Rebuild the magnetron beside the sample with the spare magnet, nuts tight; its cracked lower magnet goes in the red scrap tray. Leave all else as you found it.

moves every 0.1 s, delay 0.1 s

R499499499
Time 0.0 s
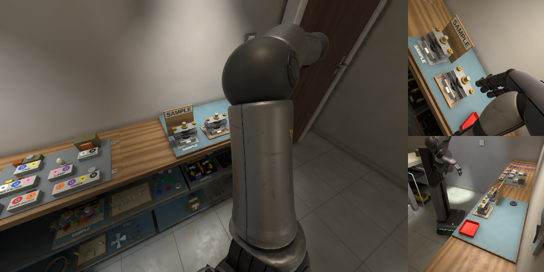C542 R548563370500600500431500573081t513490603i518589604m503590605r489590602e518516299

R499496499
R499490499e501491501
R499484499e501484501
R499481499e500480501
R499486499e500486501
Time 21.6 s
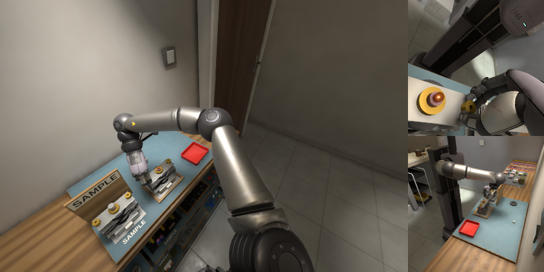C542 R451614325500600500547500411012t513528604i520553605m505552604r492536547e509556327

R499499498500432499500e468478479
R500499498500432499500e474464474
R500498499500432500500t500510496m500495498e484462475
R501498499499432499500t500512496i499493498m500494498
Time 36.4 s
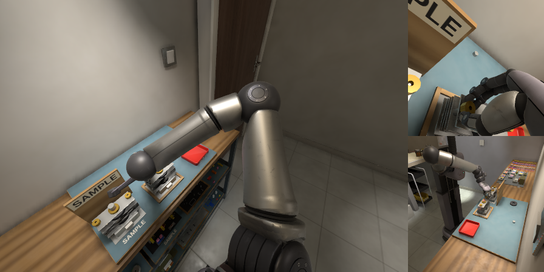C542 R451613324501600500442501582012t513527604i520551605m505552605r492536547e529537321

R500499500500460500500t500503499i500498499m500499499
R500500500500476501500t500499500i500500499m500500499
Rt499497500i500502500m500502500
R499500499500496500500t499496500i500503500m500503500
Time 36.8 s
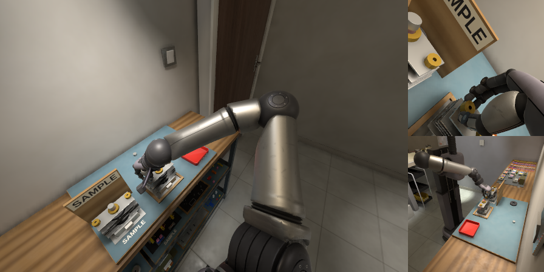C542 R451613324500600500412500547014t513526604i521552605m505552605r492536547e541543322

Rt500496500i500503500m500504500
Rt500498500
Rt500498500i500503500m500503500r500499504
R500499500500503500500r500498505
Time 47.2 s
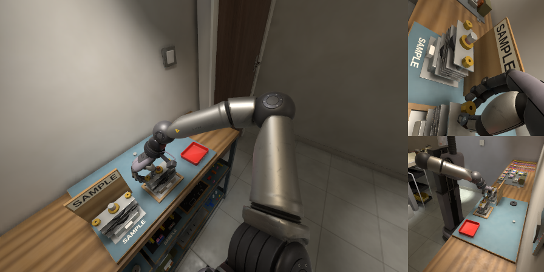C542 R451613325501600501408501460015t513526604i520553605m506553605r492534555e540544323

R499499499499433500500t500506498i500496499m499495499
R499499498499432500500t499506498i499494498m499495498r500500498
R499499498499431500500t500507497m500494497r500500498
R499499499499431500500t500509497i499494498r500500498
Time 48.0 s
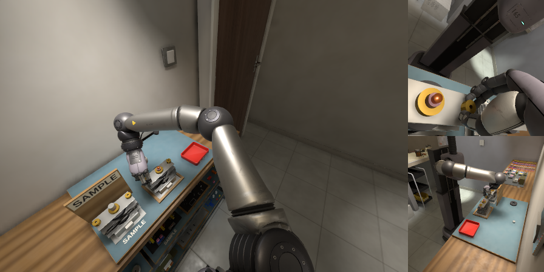C542 R451613325500600500545500411012t514528603i520553605m506552604r492534549e509555327

R500499499500432500500e469482481
R500499499500432499500e474469476
R500498499500431499500e481459472
R500498499500432499500t500508498m499494498r500501499
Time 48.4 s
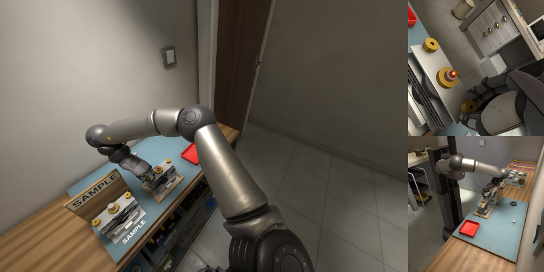C542 R451613325500600500598500482012t513528603i520553605m506552604r492535548e496547319

R501498499500432500500
R501499499499432500500
R501499499499431500500t500510497i499494499m500494498
R500499499500431499500
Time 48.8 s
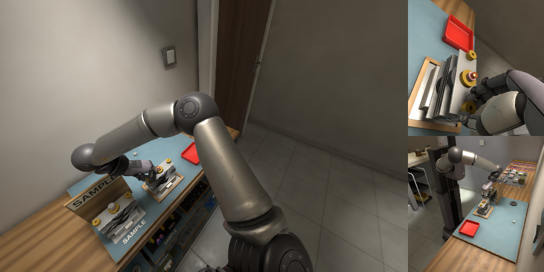C542 R451613324500600500580500560012t513527604i519552604m505551604r492536547e500539316

R500498499500432500500
R500499499500432500500
R500499499499432500500
R500499499500432500500
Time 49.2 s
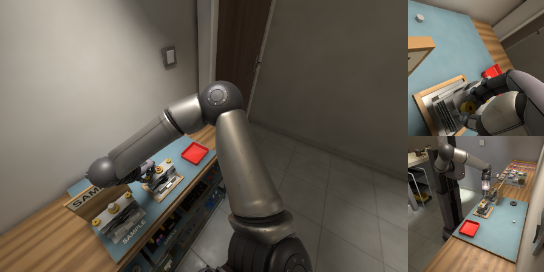C542 R451613324500600500510500599012t512527604i519552605m505551605r492536547e514535319

R501499499500432500500
R501499499500432500500
R500499499500436500500
R500499499500442500500
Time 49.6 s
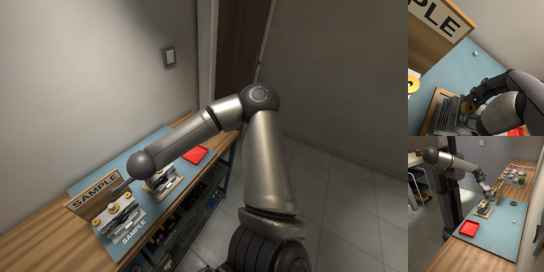C542 R451613324501600500442501582012t512527604i519552605m505551605r492536547e530538322

R500499499500456500500
R499498500500470500500
R499497499500483500500
R500496499500491500500
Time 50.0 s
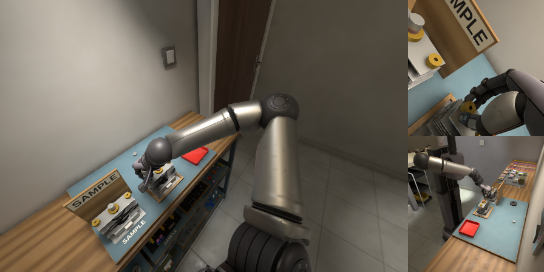C542 R451612324501600500410501543012t512527604i519552605m505551605r492536547e542544323

hold
hold
hold
hold
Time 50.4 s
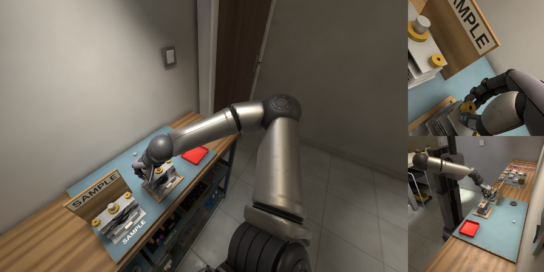C542 R451612324501600500408501538012t512527604i519552605m505551605r492536547e544544323

R498491500
R496484502500502501500
R487480508500506501500
R477484515500511500500
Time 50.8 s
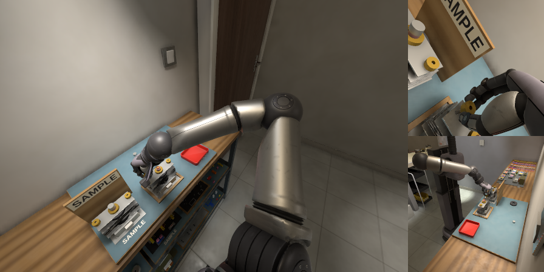C542 R450608325500600500408500540012t512527604i519552605m505551605r492536547e544544322

R468492522500515500500
R464500524500517500500
R464506525501518500500
R464509525501518500500
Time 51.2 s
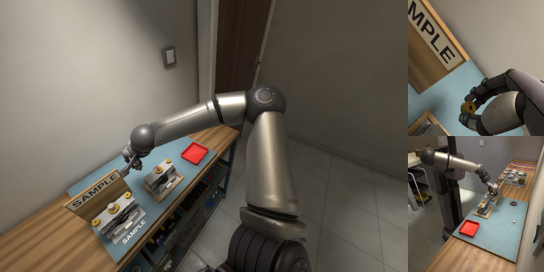C542 R440606332500600499417500555012t512527604i519552605m505551605r492536547e534539322

R464511525501518500500
R464513525501518500500
R465514525501518501500
R465516524501517501500
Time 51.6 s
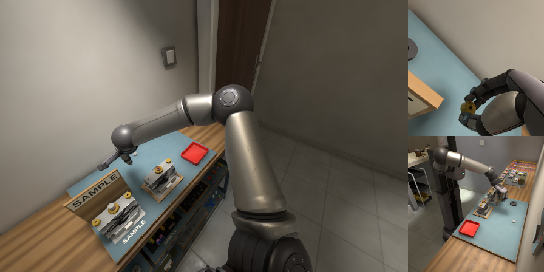C542 R428611342501600500431501572012t512527604i519552605m505551605r492536547e517539321

R466519523500517501500
R467524523500516500500
R468530522500516500500
R469534522501515500500
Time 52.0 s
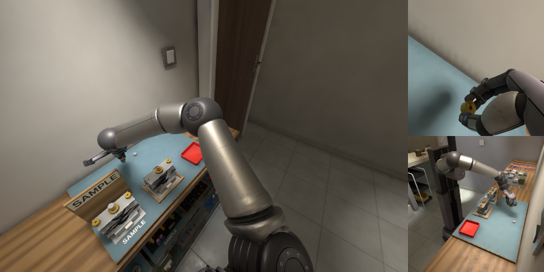C542 R415619351500600499449501586012t512527604i519552605m505551605r492536547e497548319

R471536520501514500500
R474535517501513501500
R482529512501509501500
R489521507501506500500t501508498i500496498m500495498
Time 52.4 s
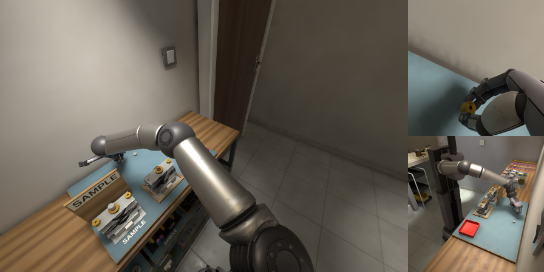C542 R406631357500600499462501592012t512527604i519552605m505551605r492536547e486559316

R495511503t500503499i500499499m500498499
R498505500t500499500i500501500m500501500
R500501500t500498500i500502501m500502500
Rt500497500i500504501m500504500
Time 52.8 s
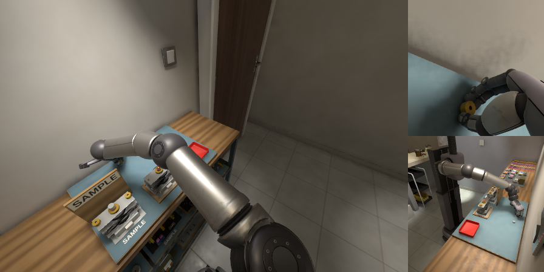C542 R404635359501600500465500594015t512525604i520553605m505552605r492536547e480566314

Rt500496500i500504500m500504500
Rt500497500i500504500m500504500
Rm500503500r500499502
Rt500499500m500503500r500499504
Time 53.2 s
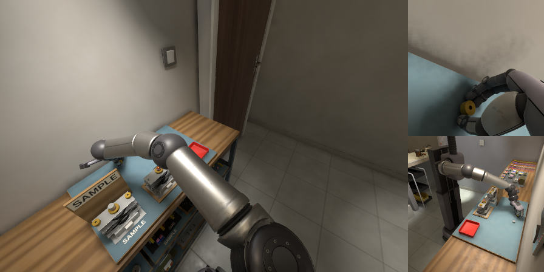C542 R404635359501600500465500594023t512522604i520557605m505557605r492535547e480566314

Ri500501500r500499504
Rr500499505
R501499499t501499500r500499504
Rt501499501
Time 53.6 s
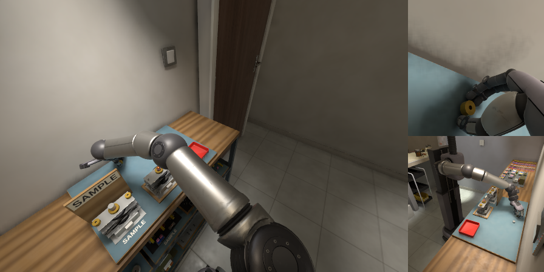C542 R404635359501600500465500594025t512521604i520558605m505559605r492534552e481566314

Rr500500502
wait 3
R500490498t500498500i500502500m500501500
R503481498r500500501
R515470495
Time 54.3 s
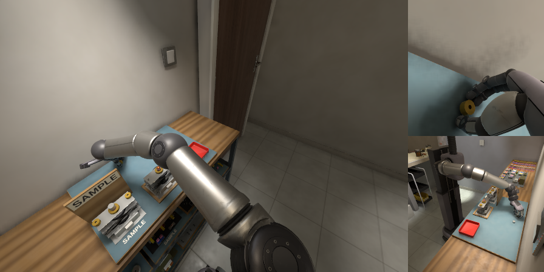C542 R404635359501600500465500594026t513520605i520558605m505559605r492534555e481566314

R530464492500502501500
R544462489500507500500
R552465487500513500500
R552470486500523500500
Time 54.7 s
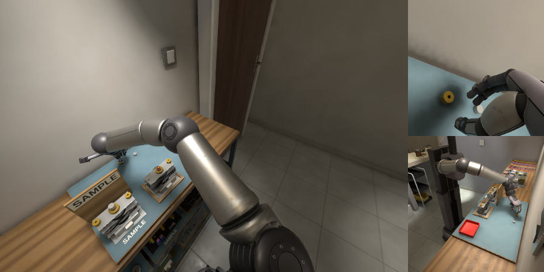C542 R412624357500600500467500595029t513519605i520560605m505560605r492534556e490553317

R549475487500532500500
R543479489500541499500
R538482490499547499500
R532485491499552499500
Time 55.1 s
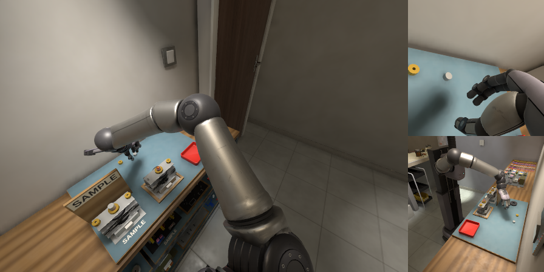C542 R431614353499600500507500600029t513519605i520560605m505560605r492534556e499540316

R529488492500554499500
R525489493500556499500
R523491493500557499500
R521492493500558500500
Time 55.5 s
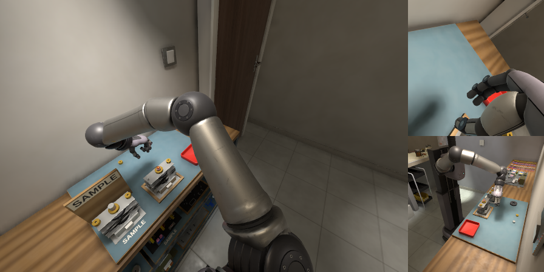C542 R440610351500600500559500581029t513519605i520560605m505560605r492534556e496540314

R519492493500558499500
R518493494500559499500
R516493495500559499500
R515494495500559500500
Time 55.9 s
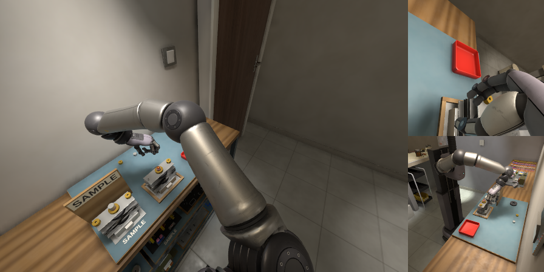C542 R448607349500600500599500514029t513519605i520560605m505560605r492534556e490547315

R515495495500559500500
R515495495500559500500
R514495496500559500500
R513496496500559500500
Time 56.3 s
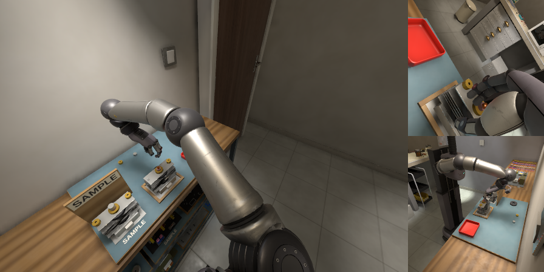C542 R453605348500600500584500445029t513519605i520560605m505560605r492534556e493551319

R513497496500560500500
R513498496500560499500e548498519
R512498496500560499500e559501519
R511499496499560500500e568507518
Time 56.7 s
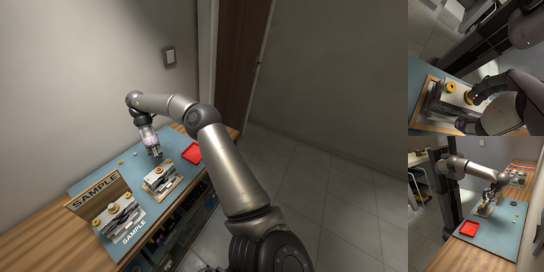C542 R458605347500600501527501404029t513519605i520560605m505560605r492534556e508551325

R511498496500561500500e573510514
R511498496500561500500e573508507
R510498495500561500500
R509499495500561500500
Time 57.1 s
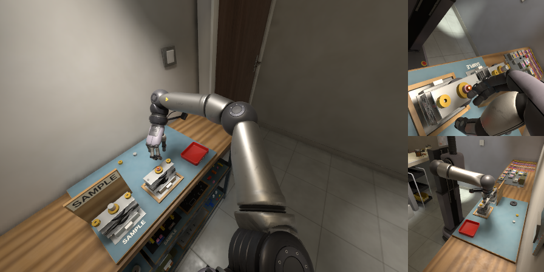C542 R461605346500600501456501410029t513519605i520560605m505560605r492534556e533553328

R509500495499561501500
R509501496499560501500
R508502496499558501500
R505503496500550501500e533495484
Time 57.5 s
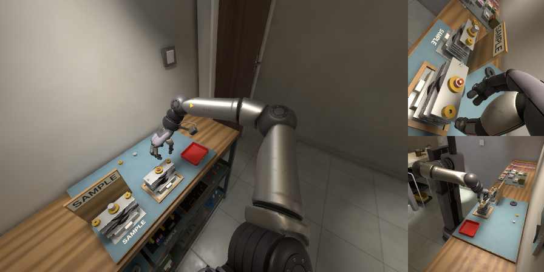C542 R465605345501600501407501462029t513519605i520560605m505560605r492534556e553553323

R503504497500539501500e521492487
R501503498500524501500
hold
R500500499
